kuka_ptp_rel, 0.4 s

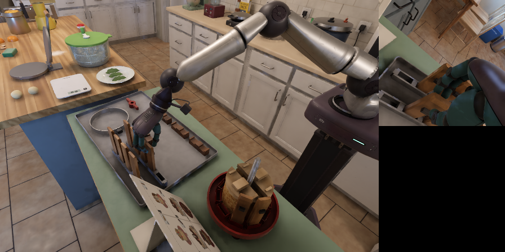R joints 53 68 38 60 -12 31 -43, 666 -326 1009, 0 0 -100, 99 11 0, 22, tips 15 28 125, 23 65 125, 6 66 125, -10 41 66, -21 40 59. Torso joints 830. Base. Camera 852 142 1536, -45 -60 -66, -82 58 4

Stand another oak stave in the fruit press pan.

GRIP(7.3)
SET_thumb({thumb_x 0.0, thumb_y 9.1, thumb_z 0.1})
SET_index({index_x 0.1, index_y -7.3, index_z 0.1})
SET_middle({middle_x 0.0, middle_y -9.2, middle_z 0.1})
